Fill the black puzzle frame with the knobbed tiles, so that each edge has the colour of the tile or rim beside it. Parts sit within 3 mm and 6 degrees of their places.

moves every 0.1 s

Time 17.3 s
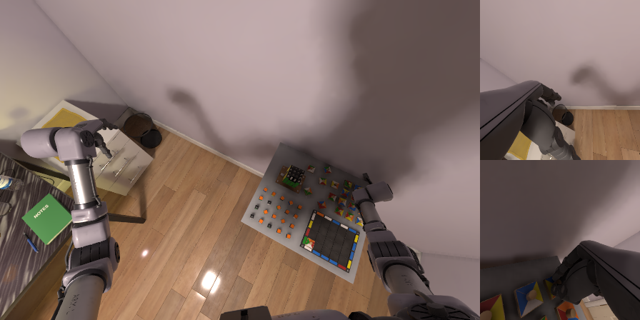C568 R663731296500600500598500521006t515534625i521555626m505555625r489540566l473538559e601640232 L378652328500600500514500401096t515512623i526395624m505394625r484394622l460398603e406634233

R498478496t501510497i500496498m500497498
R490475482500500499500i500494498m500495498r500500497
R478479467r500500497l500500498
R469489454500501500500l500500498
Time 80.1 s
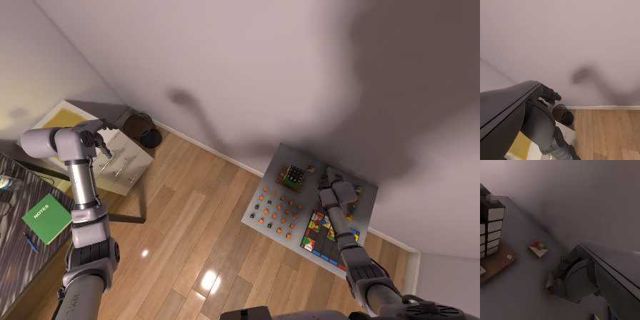C568 R607731312500600500530500595008t515535625i521558626m505557625r489540566l473538559e587648216 L379652328500600500514500401096t515512623i526395624m505394625r484394622l460398603e406634233

Rt500505500i499495500m500495500
Rt500502499i500499499m500499499
Rt501506497i500497498m500497498r500500498l500500499
R500499499t501510496i500496498m500496497r500500497l500500497
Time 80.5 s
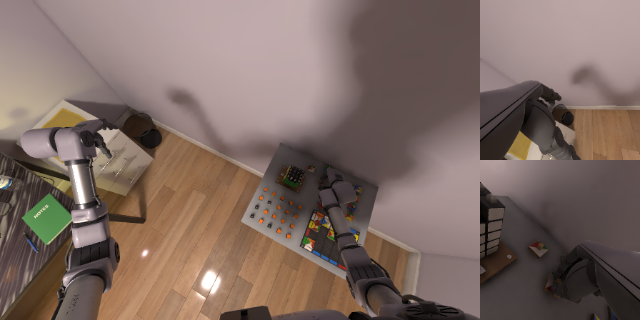C568 R607731312500600500530500595005t515536624i521557625m505556625r489540565l473538559e587648216 L379652328500600500514500401096t515512623i526395624m505394625r484394622l460398603e406634233

R500489499500496500500t501509497m500496498
R500478496500491501500r500500497
R499475479500482501500r500500497l500500498
R495479460501474501500l500500498
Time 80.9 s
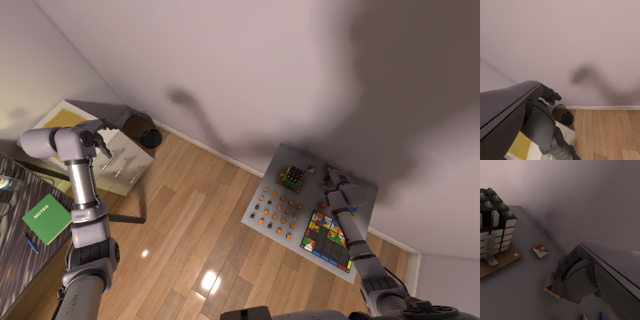C568 R607723306500600500512500599005t515537624i521556625m505556625r489540561l473538556e594645209 L378652328500600500514500401096t515512623i526395624m505394625r484394622l460398603e406634233

R492487444501470501500r500500497l500500498
R490495437500470501500l500501498
R490499433500469501500r500501497l500501498
R491501435500469502500
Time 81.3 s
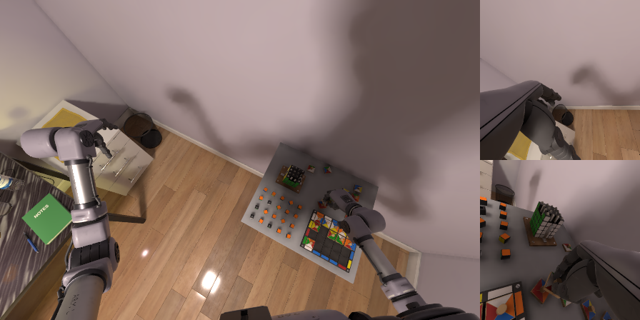C568 R603720279499600501468499595005t515537624i521556625m505556625r488541558l473538553e610632189 L378652328500600500514500401096t515512623i526395624m505394625r484394622l460398603e406634233

R491500436500469502500r500501498l500501498
R491501440499469502500
R493504448499470502500
R495508459499471501500r500501499l500501499
